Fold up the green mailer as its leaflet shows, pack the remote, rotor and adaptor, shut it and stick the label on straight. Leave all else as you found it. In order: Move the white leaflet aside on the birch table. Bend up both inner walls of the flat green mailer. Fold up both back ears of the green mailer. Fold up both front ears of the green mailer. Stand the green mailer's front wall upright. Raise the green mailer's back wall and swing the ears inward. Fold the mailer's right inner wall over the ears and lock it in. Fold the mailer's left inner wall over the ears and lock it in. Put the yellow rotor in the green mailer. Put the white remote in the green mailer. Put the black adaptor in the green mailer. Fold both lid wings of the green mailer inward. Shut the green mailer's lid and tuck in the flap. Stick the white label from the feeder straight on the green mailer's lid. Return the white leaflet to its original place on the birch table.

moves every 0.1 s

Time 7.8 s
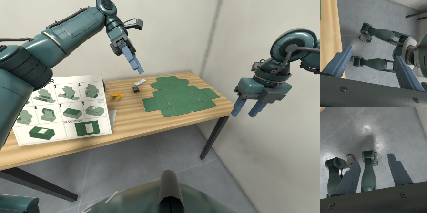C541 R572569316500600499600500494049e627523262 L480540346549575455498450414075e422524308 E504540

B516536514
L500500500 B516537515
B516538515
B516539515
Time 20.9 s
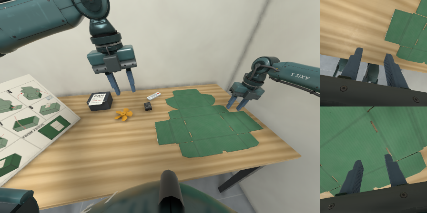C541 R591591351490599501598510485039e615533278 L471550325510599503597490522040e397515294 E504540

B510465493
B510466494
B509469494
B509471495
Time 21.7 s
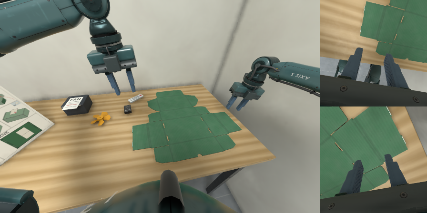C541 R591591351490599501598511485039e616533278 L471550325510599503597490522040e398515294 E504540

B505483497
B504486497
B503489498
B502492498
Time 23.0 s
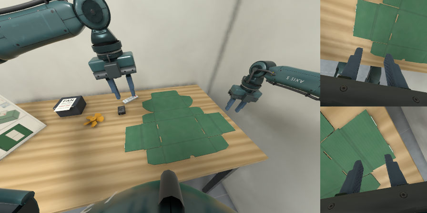C541 R593597353490599501598510485039e616535280 L470556325510599503597490522040e397518295 E504540

R511545515 L488555502
R508538510 L487559501e486525495
R505527506 L486560501e487524494
R503518503 L486560502e488525494
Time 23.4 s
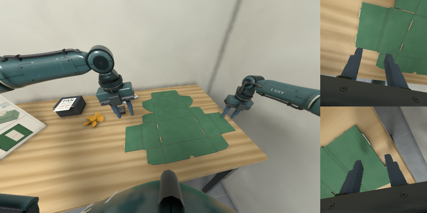C541 R596613357490599501598510485039e612543284 L464582326510599502597490521040e391530292 E504540

R501516501 L487559502e491525495
R500516500 L488556501e492524495
R500514500 L489550501500500500500e496520497
R500508500 L492538501
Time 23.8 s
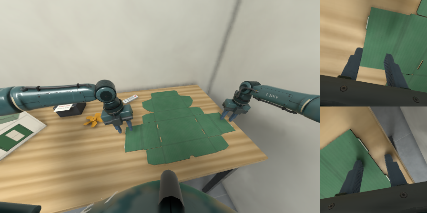C541 R597619358490599502598510485039e611545285 L459606326510599502597490521040e388540291 E504540

L496526501
L499519501
L500516501
L500515502
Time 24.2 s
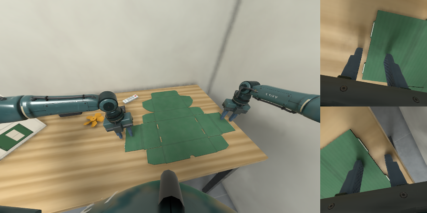C541 R597619358491600501598509485039e611545285 L458615326510599502597489521040e388544291 E504540

L501514501
L501509501
hold
hold
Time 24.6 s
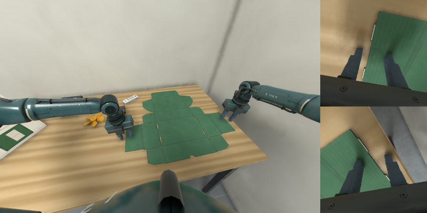C541 R597619358491600501598509485039e611545286 L458619327510599503597490521040e388545292 E504540

R496506499 L504503500
R492505498 L508502500
R489503497 L511501500
R486501494 L510501500
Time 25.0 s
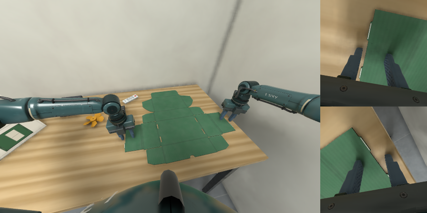C541 R595619357492600502599509485040e611545285 L460618326509600502597491521040e390545293 E504540

R487501488 L502500501500502499500
R489501482500499502500 L495500503500504499500
R487501479 L490500506500505499500
R486501478499499501500 L489500506500505498500
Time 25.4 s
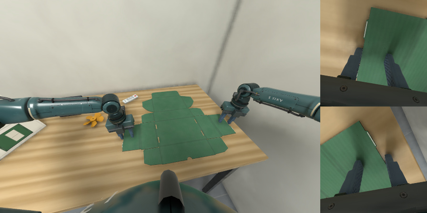C541 R591619351491600502599509487040e616544280 L457618327509600501598491516040e389545292 E504540

R485501477499498501500 L489500506500505498500
R485501477e510495488 L489500507500506499500e496496496
R485501478499499502500 L489501507500506499500
R485501478499499502500 L489501507500506499500
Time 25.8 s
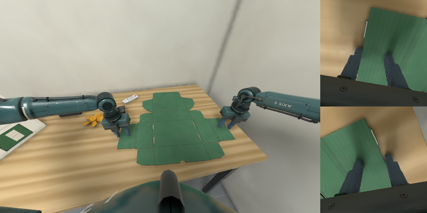C541 R587619342492600502599509489041e620542275 L452618330510600500599490508040e386544289 E504540

R484501478499498502500 L488501508500506499500
R484501478 L488501508500506499500
R484501478499499502500 L488501508501506499500
R484501479499499502500 L489501508501506499500
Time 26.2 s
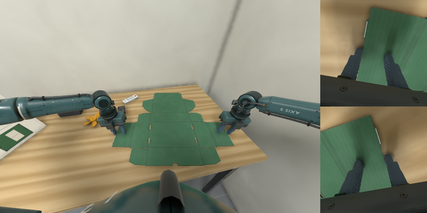C541 R582619333491600502599509491040e623542270 L447618333510599500599490500040e385544287 E504540

R485501480499499502500 L490501507500505499500
R487501482499499502500 L491501506500504500500
R494501488 L492500504500503500500
R501501495 L492500502
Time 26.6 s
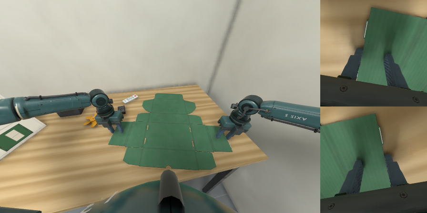C541 R578619326490600502599510493039e625542267 L443618335510599499599490493040e384544286 E504540

R506503497 L492502501
R508504498 L492503500
R507505499
R506505499
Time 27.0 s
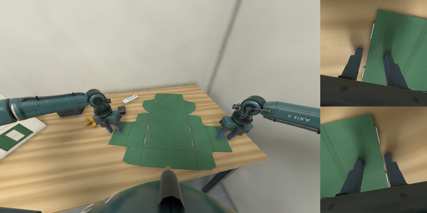C541 R579619326489599501599511493038e626542266 L441619335511599500599489493039e383545285 E504540

hold
hold
R501504499 L502503499
R498503499 L506503498
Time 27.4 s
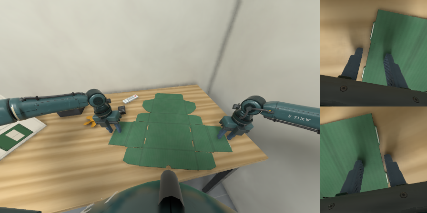C541 R579619326489599501599511493039e626542266 L441618335510599500599490493040e383545285 E504540

R494503500 L511502498
R492502500500499500500 L514501497
R492502500
R495501500 L504500499
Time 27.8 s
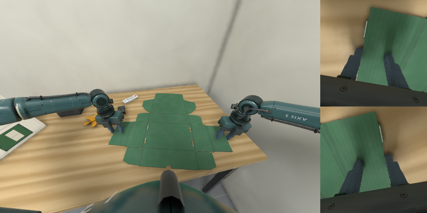C541 R578619326491600501599509494041e625542267 L443618335509600499599491494041e384545287 E504540

R495496500 L504496499
R494490500e500493500 L505490499e500499500
R491482501 L509482499500500498500e500491501
R488478501 L513478498
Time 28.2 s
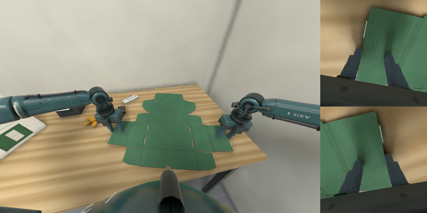C541 R577615326491600501599509493041e625540267 L444615334509600499599491494041e384543287 E504540

R483476501500499503500 L518476498
R478477501500499504500 L522477498500500496500
R474481502500500507500 L526481498499501493500
R476488501501500509500 L524488498499501491500
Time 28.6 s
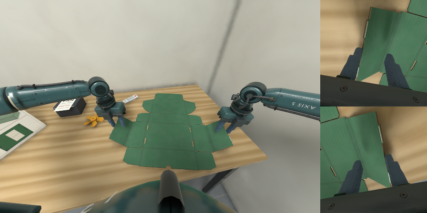C541 R572604326489599501599511493041e624537269 L449604335511599499599489495042e386539289 E504540

R494501500500499506500 L507501499499501494500
R513511501500499502500 L488511502500501498500
R520513512500500499500 L482513514500500501500
R518508526500500498500 L486508528500500502500
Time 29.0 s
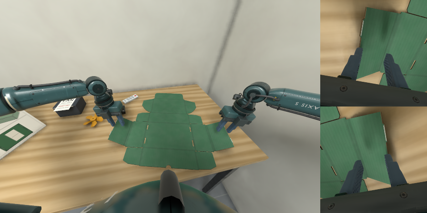C541 R575606328487599501599513494039e625538268 L447605337513599499599487494040e384540287 E504540

R508502540500500498500e483497527 L497503540e521498521
R497499548e474496537 L509500547500500501500
R486502547500500499500 L520502545
R477508540 L529507537
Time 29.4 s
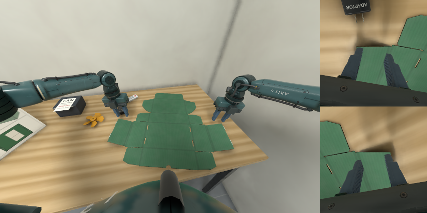C541 R574607347489599500599511494039e614537281 L449607355511599499599489494040e396541298 E504540

R468513527 L536512522
R464517513 L538517508
R473517505 L527517501
R485516502 L515516500
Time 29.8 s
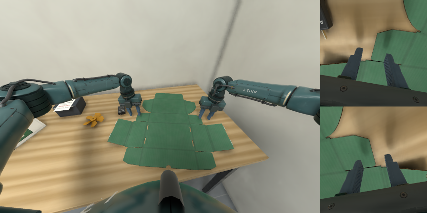C541 R561613354489599500599511494039e604541291 L463613361511599499599489494040e409545306 E504540

R495515501 L506515500e505504502
R498514500 L502515500
R500509500 L500509500
R500503500
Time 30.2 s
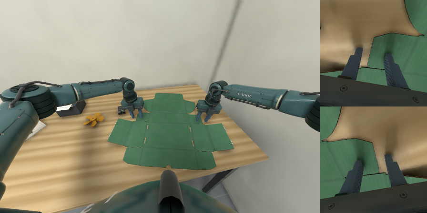C541 R559618355489599500599511494039e602544292 L465618361511599499599489494040e411546307 E504540

hold
hold
R495501501 L505502500
R490501502 L510502499
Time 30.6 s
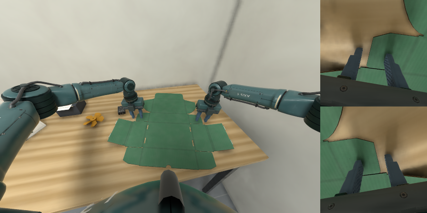C541 R558618355490599501599510494040e602544293 L466618361510599499599490494040e411546307 E504540

R487501502500500500500 L514501499
R488501502 L514501499
hold
R495500501 L506500500
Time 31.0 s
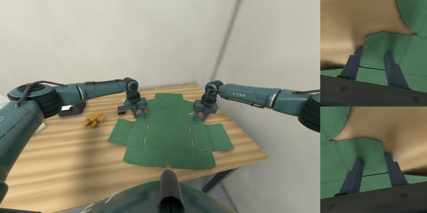C541 R556618355491600500599509494041e600544294 L469618361509600499599491495041e414547308 E504540

R494495501 L507495500
R493488501 L507488499
R491481500 L510481499
R488478500 L513478498
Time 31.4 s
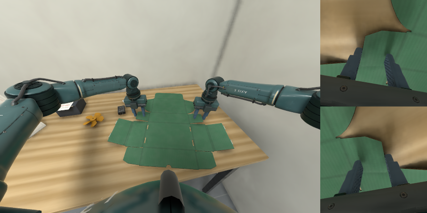C541 R555613356492600501599508493041e600542294 L469613361509600499599491495041e414545308 E504540

R486480500500499503500 L515479498
R486484501500499505500 L514484498500501496500
R497493500501500507500e507497495 L504493499499501493500e492498496
R508503499501500510500 L492503500499500490500e481504491
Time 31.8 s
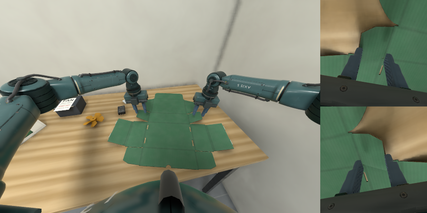C541 R553608355485599501599515494039e600539294 L472608361515599499599485494040e413542308 E504540

R515511499501500512500 L485512501499500488500e477512489
R515515499501500513500 L486515501499500487500e478515488
R510517500501500511500 L491517501499500488500
R504516501500500508500 L497516501500500491500
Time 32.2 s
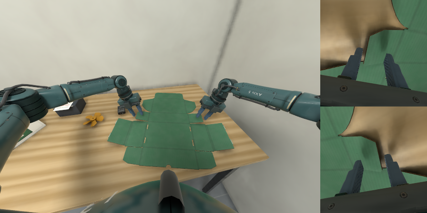C541 R558613355470595502595530494039e607545288 L467612361530595498595470494040e405547304 E504540

R500511500500500505500 L499511500
hold
L500500500
hold
R499500501 L501500500
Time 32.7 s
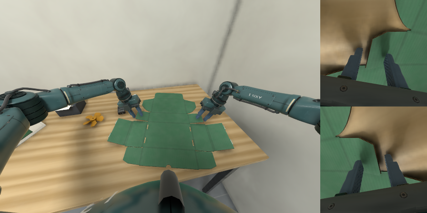C541 R558615355466594502594534494039e608547288 L467615361534594498594466494040e404550303 E504540

R494499501 L507499500
R488496501 L512497500
R487490501500500499500 L512491500
R489485501 L511485499500500501500
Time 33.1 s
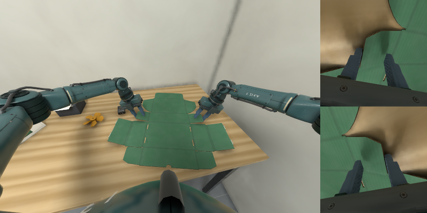C541 R555613356467594502594533494040e606546289 L470614361533594498594467495041e406549304 E504540

R485483501500500498500 L515483498500500502500
R484485500500500496500 L516484499500500504500
R479485501500500496500 L521485498500501504500
R475487501499500497500 L525486498500500503500
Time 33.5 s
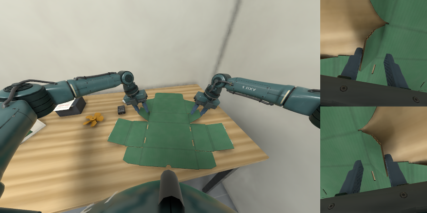C541 R548606356471596502596529494040e603542292 L477606361529596498596471494040e411545307 E504540

R472490502e484491511 L528490498500500501500e520492509
R470494502500500503500e487496508 L529494498500500497500
R471500502501500509500 L529500498500500491500
R474507502501500514500 L527506498499500486500
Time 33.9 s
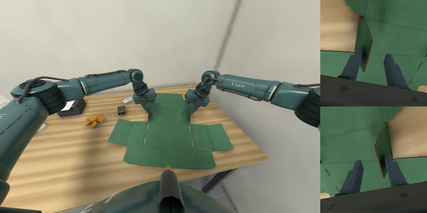C541 R535605357467594502594533494039e597542296 L489605360533594498594467494040e417545309 E504540

R478513502501500516500 L523512499499500484500
R482517501501500516500 L518517499499500484500
R488516501501500514500 L512517499499500487500
R493512501501500509500 L507513500499500491500
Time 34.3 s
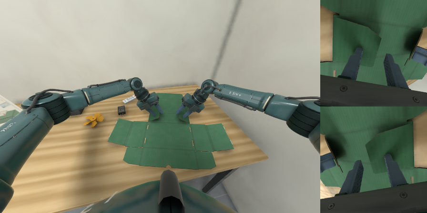C541 R527611357447585503584553495039e598551294 L497610359553585497585447495040e416555308 E504540

R499501500501500501500 L501501500500500499500
R504489500500500493500 L496488500501500507500
R510481499499500487500 L490481500501500513500e503473505
R516478499499500484500 L484479501501500516500
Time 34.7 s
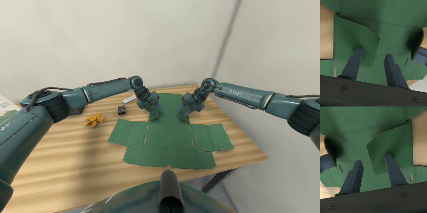C541 R529607357453588503588547495039e598547295 L496607359547588497588453495040e417550309 E504540

R523478498499500483500 L477478502501500517500
R527479498499500483500 L473479502501500517500
R526482498499500487500e500478500 L474481501501500513500
R523486496499500491500 L476485499500500509500
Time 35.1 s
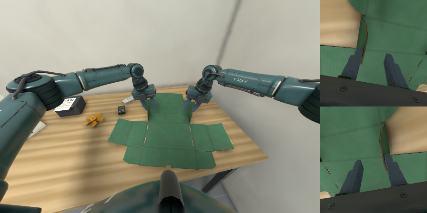C541 R539598356475597502597525494039e598537295 L485598360525597499597475494040e417540309 E504540

R517492486499500494500 L481492489500500506500
R512498475499500496500 L485499477500500504500
R511501464500500497500 L484501465500500503500
R511502456500500497500 L483502458500500503500
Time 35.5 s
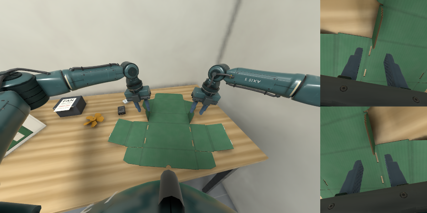C541 R546597346482598502598518494039e605534289 L477597351518598499598482494040e408538305 E504540

R510504452499500497500 L484503454500500503500e469495482
R508505451499500498500e524496475 L485505453500500502500e473496483
R507505452500500498500 L486506453500500502500e476499483
R507506451500500498500 L487506452499500503500e477499483
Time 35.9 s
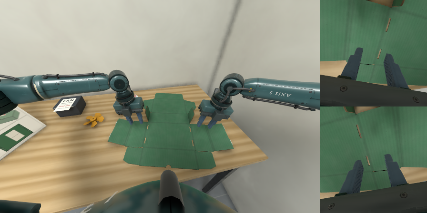C541 R550599325486599502599515494039e616533279 L471599330515599500599485494040e396536298 E504540

R508506451499500498500 L487506453499500503500
R508507452499500498500 L486507454
R508512455499500498500 L486512456500500502500
R508520461499500498500 L486520462500500502500
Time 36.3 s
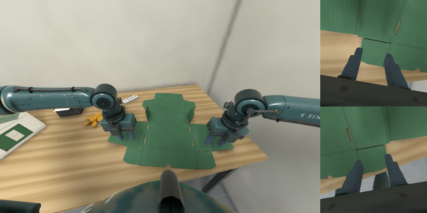C541 R553601307488599502599512494039e624535268 L466601312512599500599488494040e387537290 E504540

R507528475 L489527476
R506531488 L493530489
R504526496e500507501 L496526496e500509501
R502519499 L498519499
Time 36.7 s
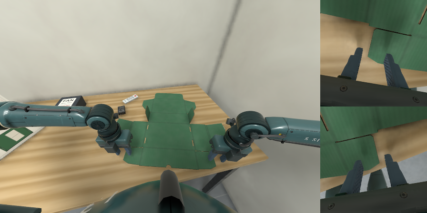C541 R556614297489599501599511494039e627539264 L462614303511599499599489494040e384542287 E504540

R501514500 L499515500
R500513500 L500513500
R500508500 L500507500
L500502500
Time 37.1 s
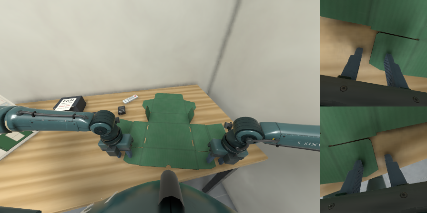C541 R556619297490599501599510494039e626541265 L461619303511599500599489494040e385545288 E504540

hold
hold
R495502501 L506502501
R489502502 L511502501
R486502503 L514502501
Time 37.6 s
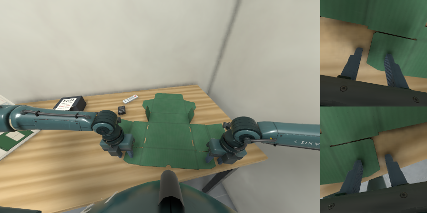C541 R555619297490600501599510494040e625541268 L463619303510600499599490494040e387545290 E504540

R486502503 L514502501
R490502503 L511502501
R494501502 L506501501
R494496502 L506495501
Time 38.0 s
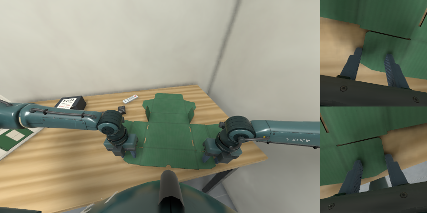C541 R552619298492600500599508493041e623541271 L466619303508600499600492495041e389545292 E504540

R494489502 L507489500
R491481501 L509481499
R488478500 L512478499
R485479501 L514479499
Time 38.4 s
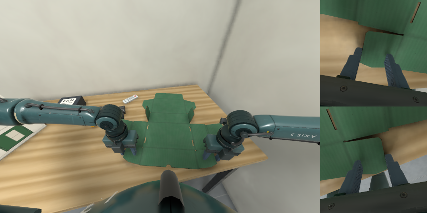C541 R551612298492600501599508493042e623539271 L467612303508600499600492495042e390542293 E504540

R486483501500499505500 L514483499500501495500
R496493500501499509500 L504493500500501492500e490497490
R508503499501500511500 L492503501499500489500e476502476
R514511499501500512500 L486511501499500487500
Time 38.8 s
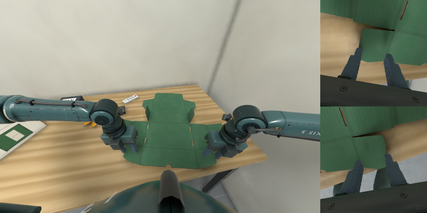C541 R550608298483599501598517494039e626538265 L467608303517599499598483494040e386541289 E504540

R514515500501500513500 L486516500499500487500
R509518500501500511500 L491518500499500489500
R504517500501500508500 L496517501500500492500
R501511500500500505500 L499510501500500495500
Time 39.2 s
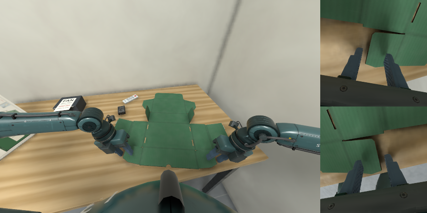C541 R554615298467595502594533495039e631543254 L464615303533594498594467494040e378545278 E504540

hold
L500500500
hold
R499499500 L501500500
R494498501e498497507 L507499500
